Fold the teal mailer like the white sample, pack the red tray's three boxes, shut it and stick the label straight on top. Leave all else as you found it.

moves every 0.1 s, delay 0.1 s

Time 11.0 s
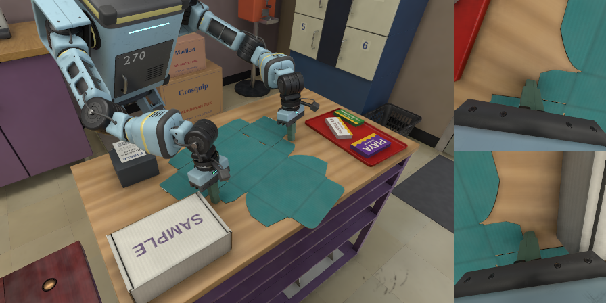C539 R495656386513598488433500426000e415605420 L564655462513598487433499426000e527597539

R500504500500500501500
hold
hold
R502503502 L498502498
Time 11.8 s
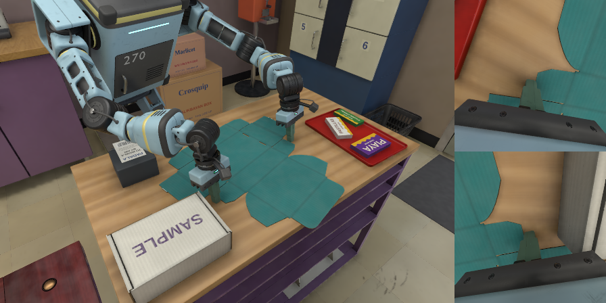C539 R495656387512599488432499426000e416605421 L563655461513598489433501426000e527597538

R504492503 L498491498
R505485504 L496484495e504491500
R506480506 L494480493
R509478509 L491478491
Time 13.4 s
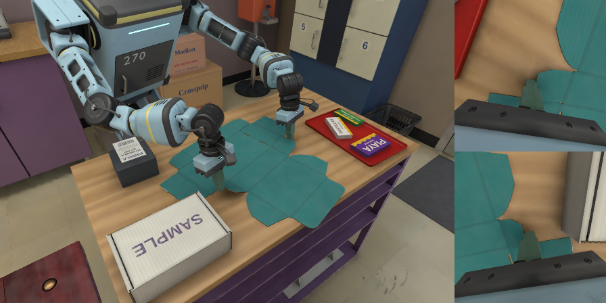C539 R499646391512598488433499426000e418601420 L563654461513598489433501426000e527596538

R523488524
R523495525502500499500
R522500523503500497500
R519507521504499496500
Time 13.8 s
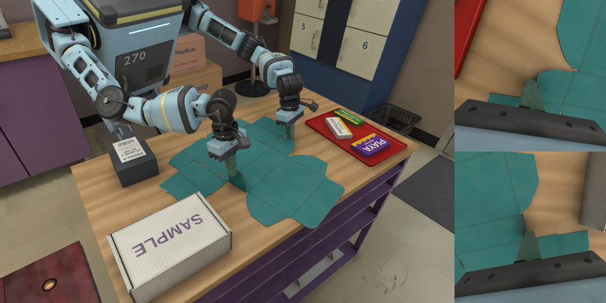C539 R508641401513599490433501426000e426598425 L563654460513598488433500426000e527596538

R518512520505499495500
R515516517504500496500
R513518513502500498500
R509518509501500499500 L499497499
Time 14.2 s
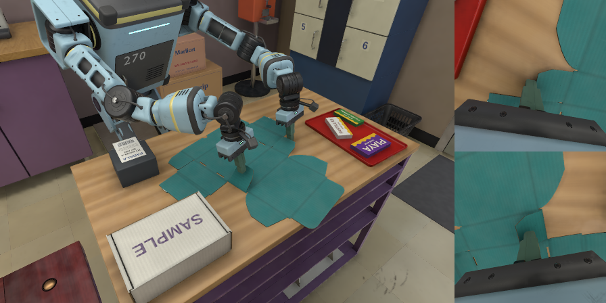C539 R515647409519598495433509426000e430600429 L563654460513598488433500426000e527596538

R505516506 L498493498
R503514503 L496485495
R502512502 L493480492
R501508501 L489478489
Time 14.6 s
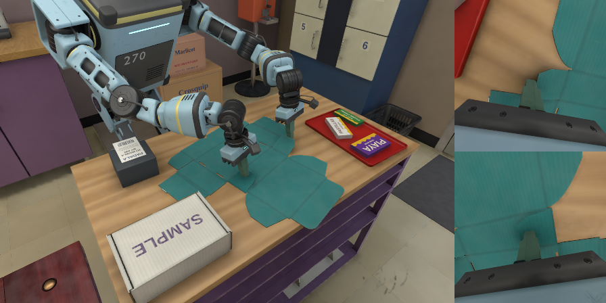C539 R517653411520598496434510426000e432601433 L562650459513598488433500426000e527595538

L486480485
L482483480
L479488477
L478495475499500502500
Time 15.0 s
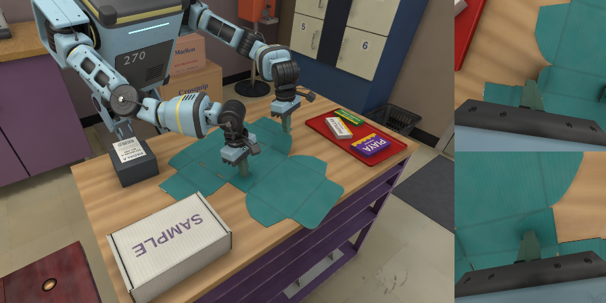C539 R517653411520598496434510426000e432601433 L555641452513598488433500426000e526591533

L479501476497500503500
L481508479496501504500e491501489
L482513481495501504500
L486517483496500504500
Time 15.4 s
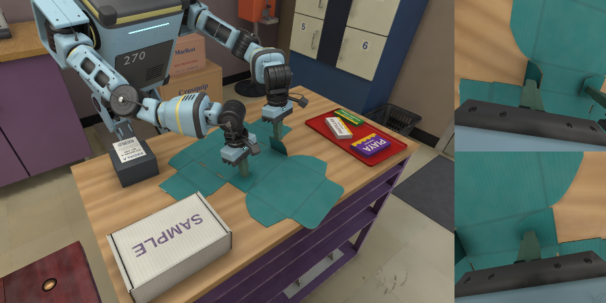C539 R517653411520598496434510426000e432601433 L546642443509598484432494427000e522591526

L488519486
L492518491499500501500
L495517494
L498515497
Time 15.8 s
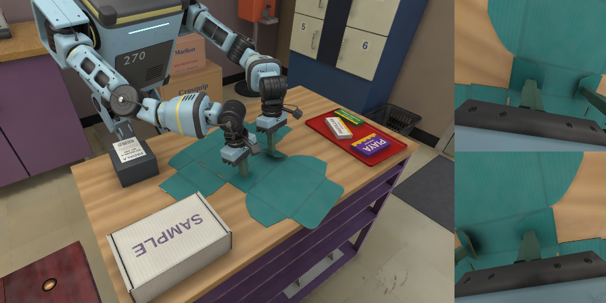C539 R517653411520598496434510426000e432601433 L541649438506598481433490427000e517593522

L499512497
L500507499
hold
hold
R498495498 L502493500
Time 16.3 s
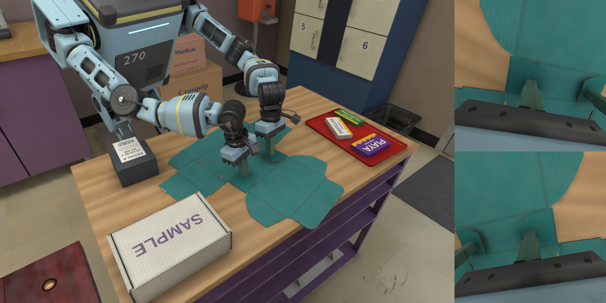C539 R517653411520598496434510426000e432601433 L541653437506598481433490427000e515595521

R496484496 L503481502
R491467493500500501500 L504466507501500500500
R484459493501500502500e489489482 L503459515502500501500
R472462492501500504500 L503463527504500502500
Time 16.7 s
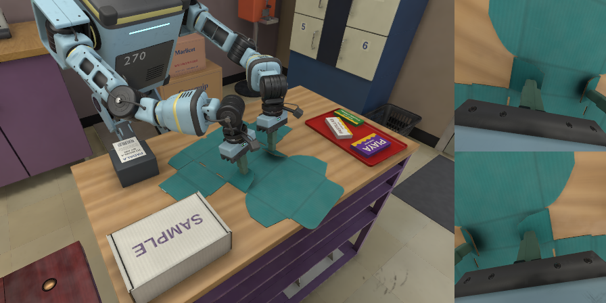C539 R516646410519598496434510426000e431600431 L542645438506598481433490427000e518592523

R462473491501499507500 L505474538507500502500e522492526
R457490487502500507500 L510492544507500502500
R456504482502500505500 L515505545505500502500
R456513478501500505500 L518513546504500502500
